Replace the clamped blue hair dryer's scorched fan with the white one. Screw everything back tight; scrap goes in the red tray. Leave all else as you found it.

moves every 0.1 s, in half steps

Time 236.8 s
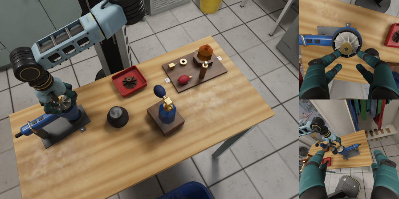C562 R346605364552560439415534460112t519434631i519566631m481566631r481434631e300624451 L417660329501600499579499561037t519526631i519473632m481474631r481526631e479595373

L507462510499444502500
L509466514499408502500
L508474520499380502500
L506480526499368502500
L500484527500362503500
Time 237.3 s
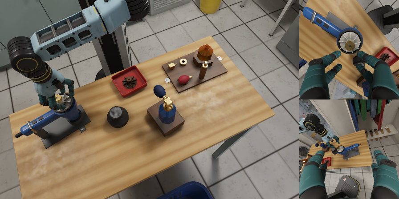C562 R346605364552560439415534460112t519434631i519566631m481566631r481434631e300624451 L418654332501600499528501596036t519526631i519474632m481474631r481526631e482591373

L494486528500362503500
L489486529502360501500
L484488528502360501500
L478490526502360501500
L472494524500362500500
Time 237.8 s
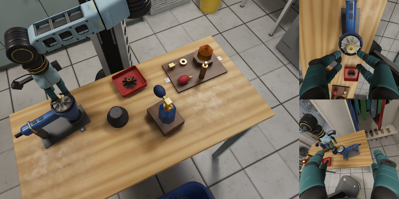C562 R346605364552560439415534460112t519434631i519566631m481566631r481434631e300624451 L415651337500600500434500576036t519526631i519474632m481474631r481526631e482590373

L470502520500362500500e476490502
L472510514500362500500
L481510509499392502500
L491506506499436502500
hold
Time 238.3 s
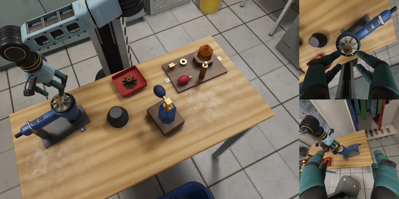C562 R346605364552560439415534461112t519434631i519566631m481566631r481434631e300624450 L409652340500600500400500501036t519526631i519474632m481474631r481526631e478588374

hold
hold
hold
hold
L504516501
L507532500500498500500
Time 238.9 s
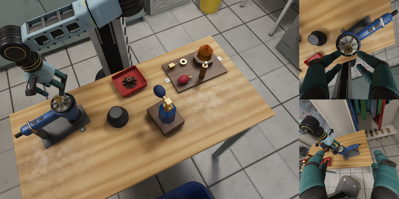C562 R346605364552560439415534460112t519434631i519566631m481566631r481434631e300624450 L409653340500600500400500498036t519526631i519474632m481474631r481526631e478589373

L507542500
L507538500
L504526501
hold
hold
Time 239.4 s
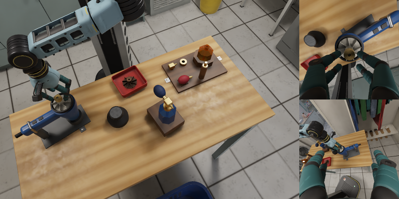C562 R346605364552560439415534460112t519434631i519566631m481566631r481434631e300624450 L410660339500600500400500497036t519526631i519474632m481474631r481526631e478592373

Lt500495500i500506500m500505500r500495500
L502498504
Lt500495500i500506500r500495500
Lt500495500i500506500m500505500r500495500
Lt500495500i500506500m500505500r500495500
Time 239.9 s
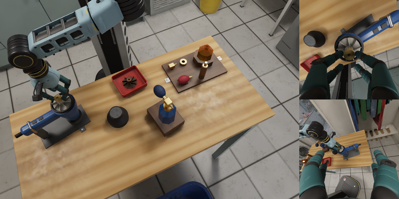C562 R346605364552560439415534460112t519434631i519566631m481566631r481434631e300624450 L410660339500600500400500497024t519520631i519480632m481479631r481521631e478592373

Lt500501500i500501499r500495500
Lt500501500i500501499m500505500r500495500
Lm500505500r500495500
Lr500495500
Lm500505500r500495500
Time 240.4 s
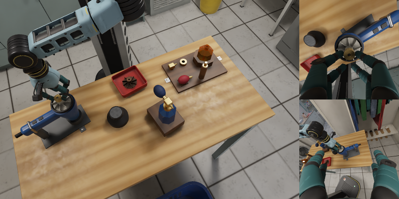C562 R346605364552560439415534460112t519434631i519566631m481566631r481434631e300624450 L410660339500600500400500497024t519521631i519480631m481486631r481513631e478592373

Lt500493498i500511497m500508497r500491497
Lt500480492i500529486m500525486r500475485
Lt500471484i500542472m500536472r500464471
Lt500469482i500544467m500534471r500466470
Li500545468m500534472
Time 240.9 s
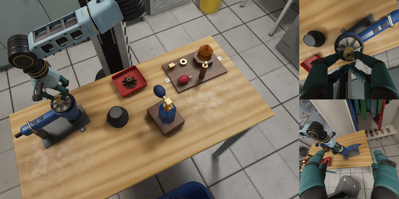C562 R346605364552560439415534460112t519434631i519566631m481566631r481434631e300624450 L410660340500600500400500497018t519517630i519483631m481495627r481504628e478592373

hold
Li500544467
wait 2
L504496498500510500500
L507496497499520502500
L508496499499528502500
L508498496499530502500
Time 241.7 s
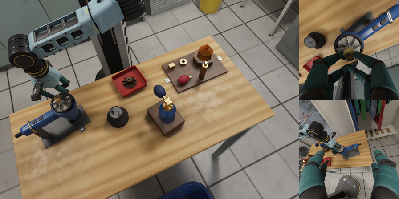C562 R346605364552559439415534460112t519434631i519566631m481566631r481434631e300624450 L411660340500600500400500506016t518516629i519483631m481495628r481504628e479592373

L508498496500530500500t500472485r500467472
L507496493500530500500
L507498493499530502500
L507498493499530502500
L507498493499530502500
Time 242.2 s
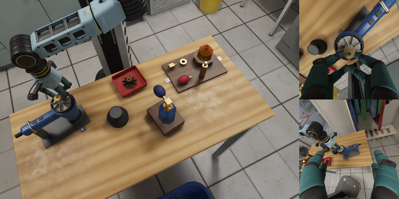C562 R346605364552559439415534460112t519434631i519566631m481566631r481434631e300624450 L412660340500600501404500527016t518516629i519483630m481495628r481504628e480593373

L507498493499532502500
L507498493499532502500
L506498492499532502500
L506498492498532499500
L506496492498532499500
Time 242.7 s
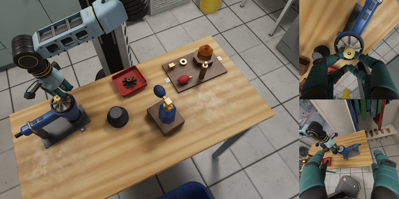C562 R346605364552559439415534460112t519434631i519566631m481566631r481434631e300624450 L413660340500600501412500547016t518516629i519484630m481495628r481504628e481593373

L506498492499532502500
L504498491499530502500
L503498492499524502500
L503498492499518502500
L500498493499514502500
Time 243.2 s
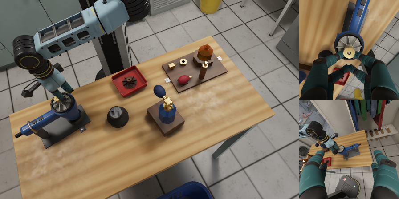C562 R346605364552560439415534460112t519434631i519566631m481566631r481434631e300624450 L414660339500600501422499562015t518516629i519484630m481495628r481504628e481593373

L500498493499512502500
L500496493498512499500
L500498493498512499500
L499498492497512500500
L500498493499512502500
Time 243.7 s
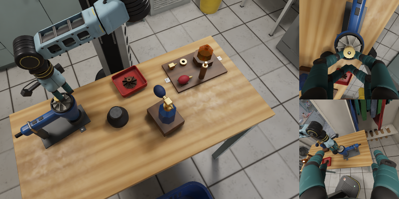C562 R346605364552560439415534460112t519434631i519566631m481566631r481434631e300624450 L415660339500600501427500568015t518516629i519484630m481495628r481504628e481593373

L500498493499512502500
L499498492499512502500
L499498492499512502500
L497498493499512502500
L497498493500512500500
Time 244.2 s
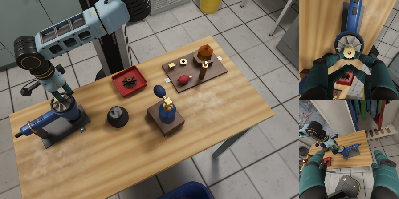C562 R346605364552560439415534460112t519434631i519566631m481566631r481434631e300624450 L415660339500600501432499573015t518516629i519484630m481495628r481504628e482593373

L497498493500512500500
L497498493497512500500
L497498493497512500500
L500500500500498500500
hold
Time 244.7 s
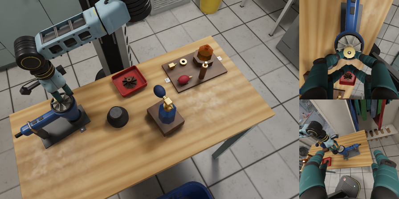C562 R346605364552560439415534460112t519434631i519566631m481566631r481434631e300624450 L415660339500600500436500577015t519516629i519484630m481495628r481504628e482593373

hold
L498500499
hold
L502500501500500500500
hold
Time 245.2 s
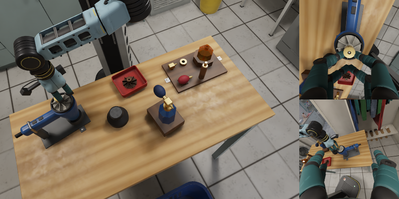C562 R346605364552560439415534460112t519434631i519566631m481566631r481434631e300624450 L415660339500600501433499575015t518516629i519485630m481495628r481504628e482593373

hold
hold
L502500501500500500500
hold
Lm500533472r500468472
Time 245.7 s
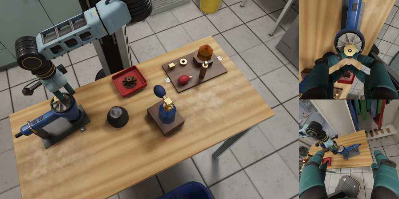C562 R347605364552560439415534460112t519434631i519566631m481566631r481434631e300624450 L417660340501600502433499574000t517509627i519492627m481495628r481504628e483593373

Li500536472m500532472
Li500529477m500533471r500467471
hold
Lt501483489i500528477m500532472r500468471
L486496492t501488492i500522483m500525478r500475478
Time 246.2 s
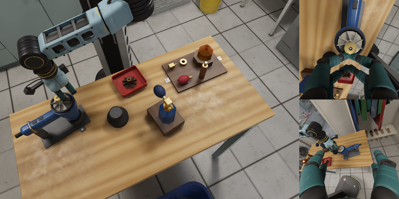C562 R347604364552560439415534460112t519434631i519566631m481566631r481434631e300624450 L417660340501600502433499574000t517506626i519496626m481495627r481504627e483593373

L484496491499502502500t501504501i500502498m500504495r500497495
L483496490t501520505i500480505m500480503r500521503
Lt501523505i500473506m500474505r500527505
Lt501520504i500473505m500477505r500523505
Lt501509501i500485502m500489502r500512502
